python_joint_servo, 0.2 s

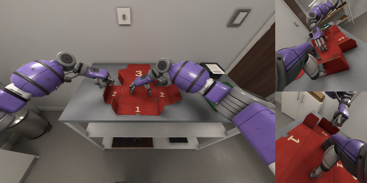R joints 92 28 -68 79 90 -63 -44, 550 -18 16, 2 3 -100, 10 99 3, 96, tips 19 -10 123, 21 102 125, 4 100 125, -13 103 121. L joints 86 48 -54 79 108 -68 -62, 559 175 59, 5 -20 -98, -19 96 -21, 5, tips 19 -35 101, 18 -65 108, 6 -44 74, -10 -40 66. Torso joints 385. Base. Head 0 48. Camera 176 -1 443, 67 0 -74, 0 -100 0
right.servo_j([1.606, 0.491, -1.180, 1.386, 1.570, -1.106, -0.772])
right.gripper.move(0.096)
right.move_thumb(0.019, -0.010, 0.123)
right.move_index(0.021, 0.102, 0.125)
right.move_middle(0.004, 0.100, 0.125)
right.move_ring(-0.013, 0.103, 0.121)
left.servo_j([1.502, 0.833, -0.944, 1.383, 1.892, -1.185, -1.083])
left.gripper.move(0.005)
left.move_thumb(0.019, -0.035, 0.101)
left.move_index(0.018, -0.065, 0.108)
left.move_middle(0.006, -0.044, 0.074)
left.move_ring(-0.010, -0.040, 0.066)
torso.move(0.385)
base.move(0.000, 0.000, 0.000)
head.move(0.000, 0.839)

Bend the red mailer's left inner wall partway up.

right.servo_j([1.594, 0.474, -1.198, 1.353, 1.558, -1.106, -0.780])
right.gripper.move(0.081)
right.move_thumb(0.017, -0.004, 0.124)
right.move_middle(0.003, 0.103, 0.127)
left.servo_j([1.513, 0.828, -0.941, 1.390, 1.888, -1.193, -1.061])
left.gripper.move(0.007)
left.move_thumb(0.019, -0.032, 0.106)
left.move_index(0.018, -0.066, 0.108)
left.move_ring(-0.011, -0.040, 0.066)
torso.move(0.384)
